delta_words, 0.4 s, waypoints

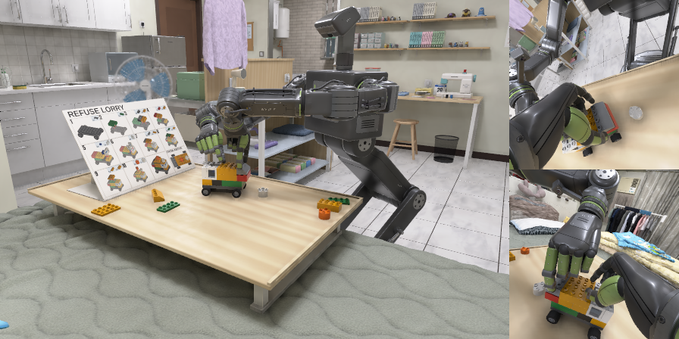R -105 307 1119, 34 84 -43, -16 -40 -90, 6, tips 16 32 124, 16 61 126, 6 44 75, -10 41 66, -22 39 59. L -37 313 1104, -1 100 -1, -17 -1 -99, 44, tips 15 -5 125, 15 -86 125, 6 -43 72, -10 -41 63, -22 -39 57. Base. Camera 529, 0 29 96, 100 0 0

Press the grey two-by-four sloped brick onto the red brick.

R down 5 away 1 tipaway 0 open 10t498490502i500500500m500500500r500500499l500500500 L right 1 up 12 near 1 tipaway 1 tipright 1 close 26t500483500i500521500m500499502r500500503l500500502 B500500500
